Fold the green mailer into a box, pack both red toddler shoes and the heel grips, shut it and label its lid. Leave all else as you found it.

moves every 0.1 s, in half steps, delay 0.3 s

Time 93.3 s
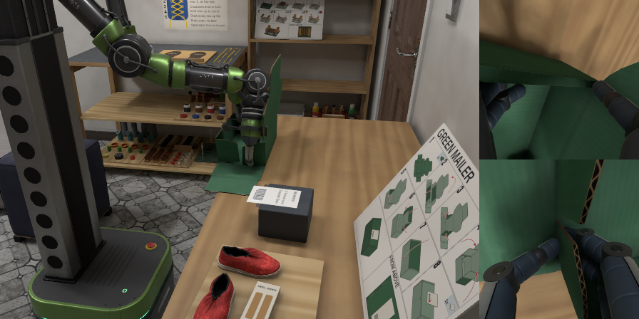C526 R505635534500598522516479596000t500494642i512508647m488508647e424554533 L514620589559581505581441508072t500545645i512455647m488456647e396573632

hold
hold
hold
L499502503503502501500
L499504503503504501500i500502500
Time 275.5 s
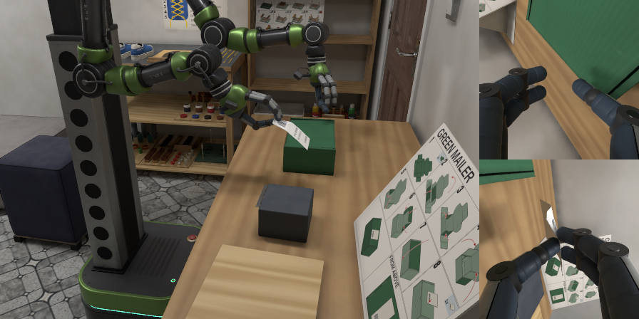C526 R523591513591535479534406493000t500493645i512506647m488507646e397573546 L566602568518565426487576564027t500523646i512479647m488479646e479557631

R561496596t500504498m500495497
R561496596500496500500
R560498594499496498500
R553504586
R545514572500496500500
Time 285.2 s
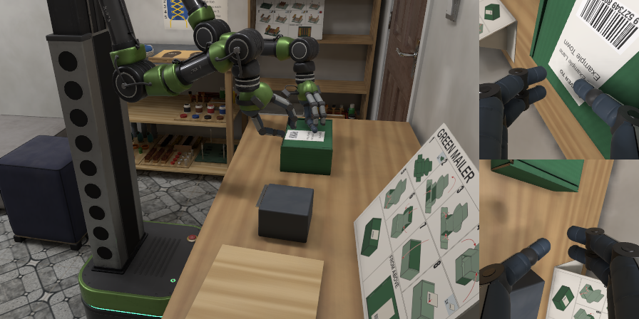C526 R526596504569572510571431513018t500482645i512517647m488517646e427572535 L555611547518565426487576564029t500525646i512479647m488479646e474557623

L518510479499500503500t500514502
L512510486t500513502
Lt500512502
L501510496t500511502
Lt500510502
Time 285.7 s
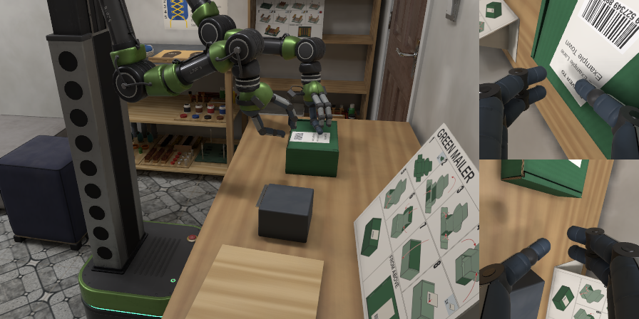C526 R527596504569572510571431513018t500482645i512517647m488517646e427572535 L559610543517565426487576564030t500526646i512479647m488479646e479553619

hold
Lt500509502
Lt500508502
Lt500507502
Lt500507502
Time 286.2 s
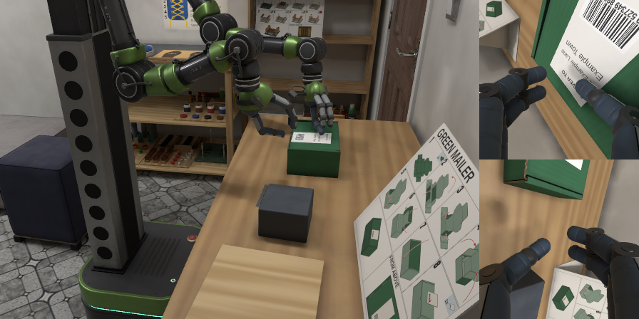C526 R527596504569572510571431513018t500482645i512517647m488517646e427572535 L559610542517565426487576564030t500526646i512479647m488479646e480552619

L498500501500500500500t500506502
L497502499t500506502
L497500499
L497494499t500504501
L500488494
L506484485498500501500t500502500
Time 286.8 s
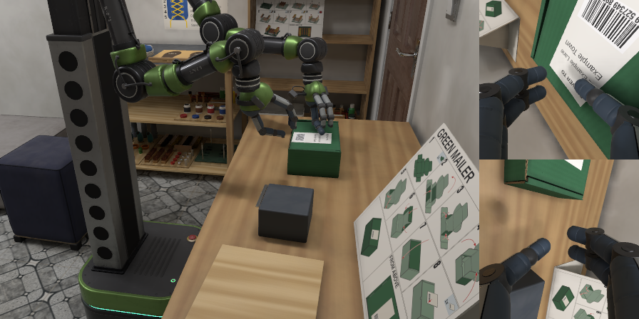C526 R527596504569572510571431513018t500482645i512517647m488517646e427572535 L559610542517565426487576564029t500526647i512479647m488479646e480553619

L512486477
L517494469498498501500t500497499
L515506470t500496499
L513512477t500495499
L508518487499498498500t500494499
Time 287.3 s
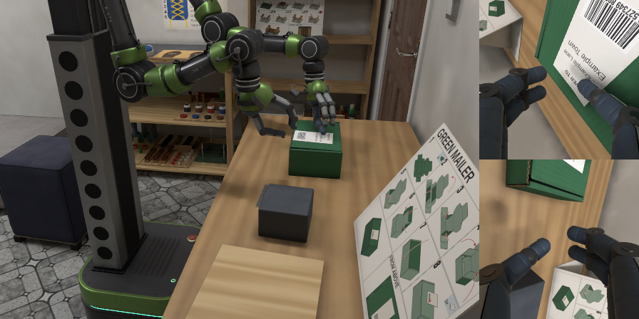C526 R527596504569572510571431513018t500482645i512517647m488517646e427572535 L561609539517565426487576564033t500529647i512479647m488479646e482550617

L503520495t500495499
L500520500t500496499
L498518501
hold
L498510501t500502500
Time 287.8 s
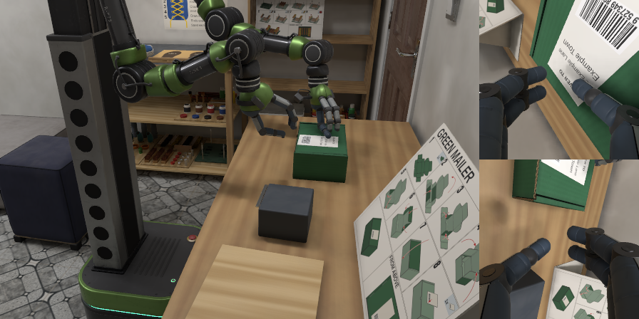C526 R527596504569572510571431513018t500482645i512517647m488517646e427572535 L563611536518565426486576564025t500521645i512479647m488479646e484546614

Lt500504501
Lt500505501
Lt500507502
Lt500508502
Lt500509502
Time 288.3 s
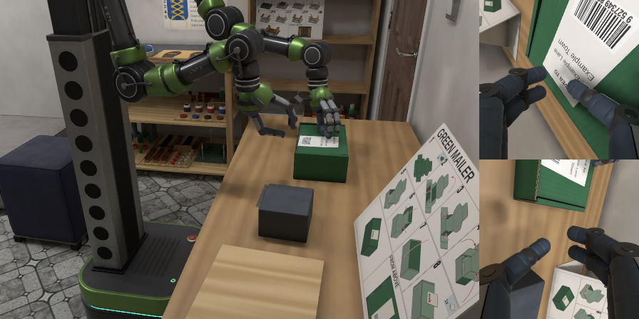C526 R527596504569572510571431513018t500482645i512517647m488517646e427572535 L563612536518565426486576564021t500517644i512479647m488479646e485546614

R503500503500496500500t500501500i500498500m500499500 Lt500509503
R508502506500490500500t500505499i500495499m500496499 Lt500510503
R520506508501480497500t500501500i500498500m500499500 Lt500510503
R532510513503468497500t500505499i500496499m500496499 Lt500511503
R541514516503458495500t500500501i500501500m500500501 Lt500512503
R548516518503452495500
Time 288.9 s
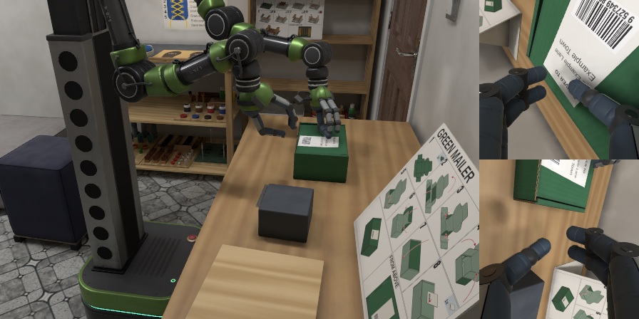C526 R527596505568572512571431514013t500484645i512515647m488515646e428572534 L563612536518565426487576564022t500519644i512479647m488479646e485546614

R550516517503450495500t500498501 Lt500513503
R550516519504448494500 Lt500513503
R552516519504448494500 Lt500514503
R553518521504448494500
R553516521503448495500 Lt500515503
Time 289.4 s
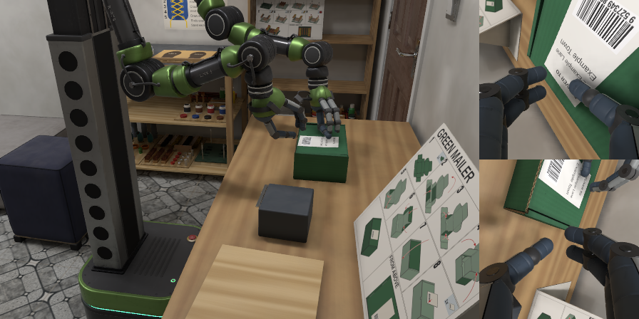C526 R535599508564570532562428531013t500485646i512515646m488515647e436570530 L563612536518565426486576563023t500519644i512479647m488479646e485546614

R553518521503448495500 Lt500515504
R551520521503452495500
R547526522503458495500 Lt500515504
R542534524501470496500 Lt500515503
R533544525501482497500
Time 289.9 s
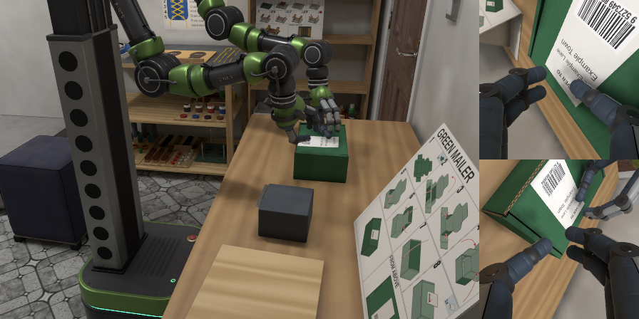C526 R545602512552566554546425548013t500484646i512515646m488515647e448564525 L563611536518565426487576563025t500521645i512479647m488479646e485546614

R526546523
R516542518500496500500 Lt500516503
R510536511
R504530505
R503524501
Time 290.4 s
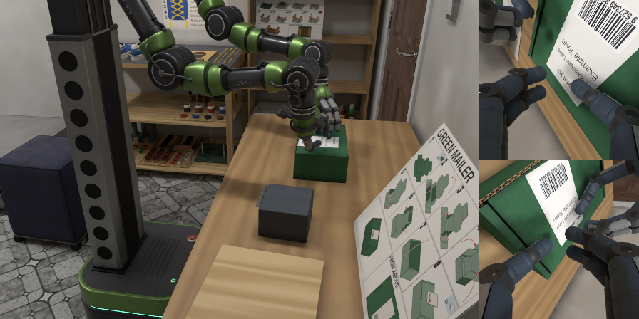C526 R552610517543565563535424554013t500484646i512515647m488515647e455561524 L563611536518565426486576563025t500521646i512479647m488479646e485546614

R501520502 Lt500516502
R501518502 Lt500516502
Rt500493502 Lt500516502
Rt500491503
Rt500489504
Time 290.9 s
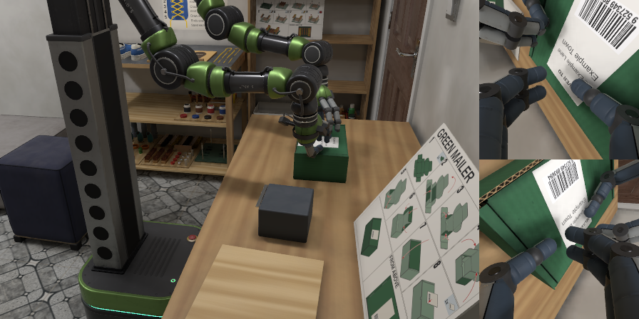C526 R553613517543565563535424555007t500490644i512515647m488515647e456560524 L563611536519564426487576563026t500522646i512479647m488479646e485546613

Rt500487504
Rt500485504
Rt500484505 Lt500516502
Rt500483505
Rt500482505 L497512505
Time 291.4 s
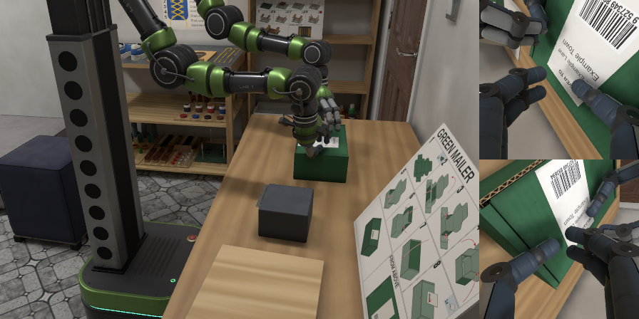C526 R553614517542566562536425555006t500491643i512515647m488515647e456560524 L563611536519564426487576563026t500522645i512479647m488479646e485545613

Rt500482505 L498510507
Rt500481505 L499508509t500516503
Rt500480505 L499506511
Rt500480505 L499504515
Rt500479505 L500504519
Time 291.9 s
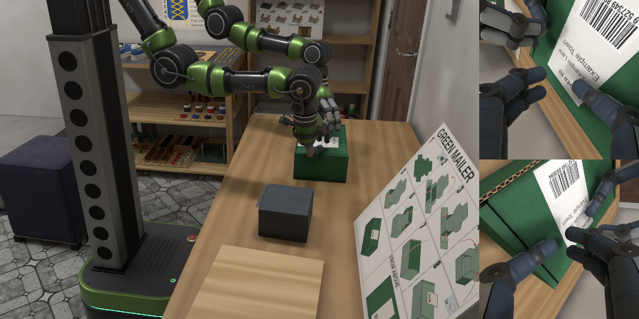C526 R553613517542566562536425555009t500489644i512515647m488515647e456560524 L563611536519564426487577563027t500523645i512479647m488479646e485546613

Rt500479505 L501506523t500513502
Rt500478505 L502504527
Rt500477505 L504502530t500512501
L504500530t500512501
Rt500476504 L506498530t500511501
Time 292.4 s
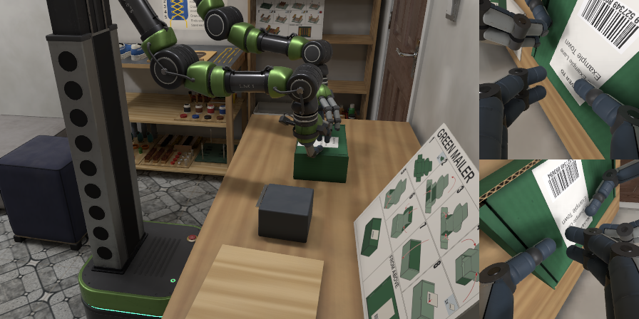C526 R553613517542566562536425555010t500487645i512515647m488515647e456560524 L563610536518563425487577562028t500524647i512479647m488479646e485547614

Rt500476504 L502500520t500509501
L501500516t500506501
Rt500477504 L502500514t500505500
L502500512t500503500
Lt500502500
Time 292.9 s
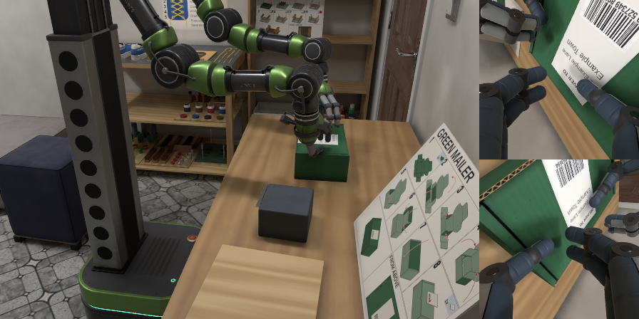C526 R554613518543566562535425556012t500485645i512515647m488515647e456560524 L564610541518564425486577563032t500528647i512479647m488479646e484548617

Rt500476504 Lt500501500
Lt500501500
L502500508t500501500
Lt500501500
Lt500501500
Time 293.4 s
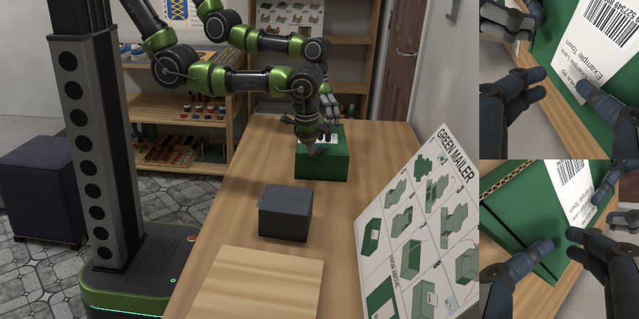C526 R554613518543566562535425555012t500485645i512515647m488515647e456560524 L564610542518564425486577562030t500526646i512479647m488479646e483549617

Rt500475503 Lt500501500
Lt500501500
Lt500501500
Rt500475504 Lt500501500
L504500501t500501500
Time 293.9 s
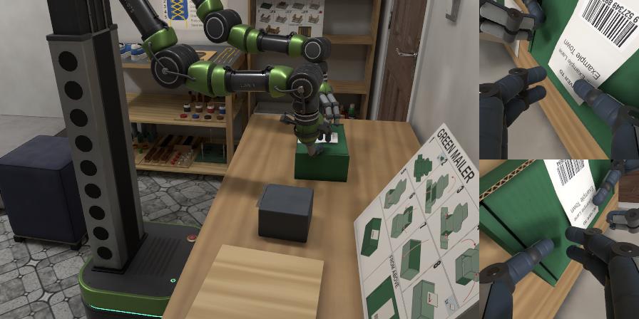C526 R554613518543566562535425555012t500485645i512515647m488515647e456560524 L563610542518564425486577563027t500524646i512479647m488479646e483549618

Rt500475504 L508500498t500501500
L508500493
Rt500474504 L510500491t500500501
L511498488
L512498486
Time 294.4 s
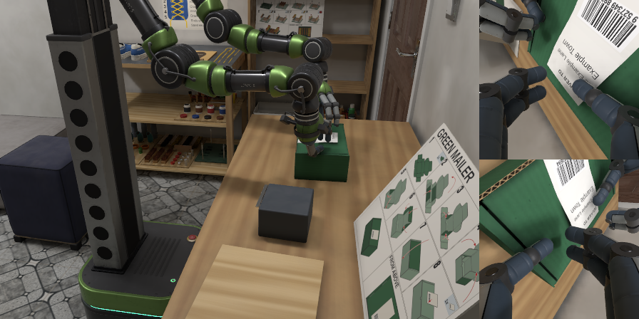C526 R554613518543566562535425556013t500485645i512515647m488515647e456560524 L564610542518564426486577563027t500523645i512479647m488479646e484548617

L511500484t500497499
L511500482
L509500482t500495499
L506500481t500495499
Rt500476504 L505498484t500494499
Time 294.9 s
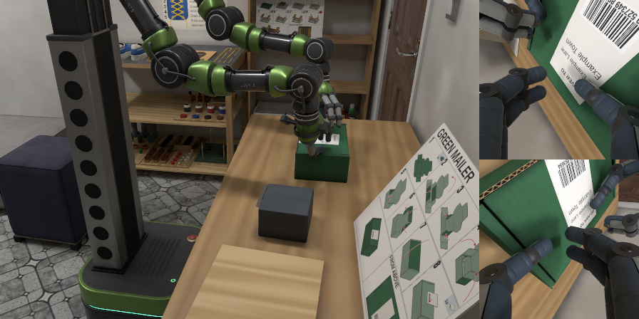C526 R554612518543566562535425556014t500483645i512515647m488515647e456560524 L565610540518565426486576563029t500526646i512479647m488479646e486545615

hold
Lt500493498
Rt500477504 Lt500492498
hold
Lt500492498
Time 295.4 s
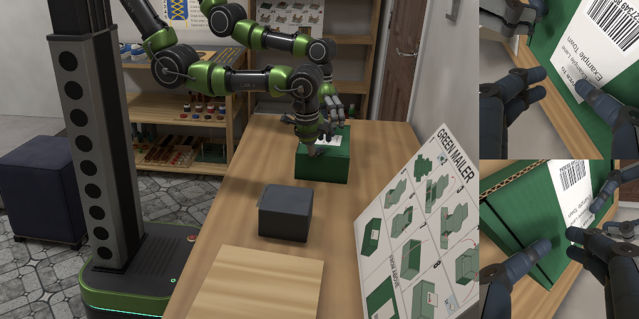C526 R554612517543566562535425556015t500483645i512515647m488515647e456560524 L566610539518565426486576564029t500526646i512479647m488479646e488543614

Rt500478505
L499496492
L499492492
Rt500478504 L500488494t500492499
Rt500478504 L500486494
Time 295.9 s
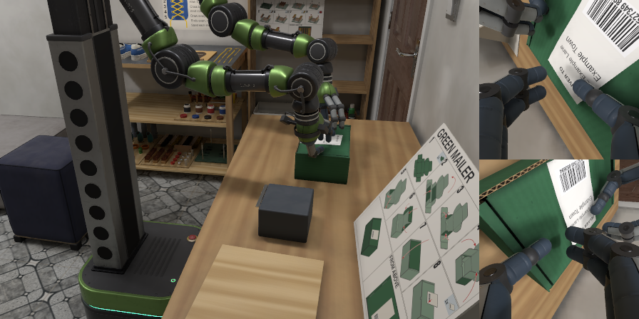C526 R554612517543566562535425556014t500483646i512515647m488515647e456560524 L566610538518565427486576564027t500523645i512479647m488479646e488543614

L499488498
Rt500478504 L499490503t500499500
Rt500478504 Lt500502500
Lt500503501
L501498502t500504501
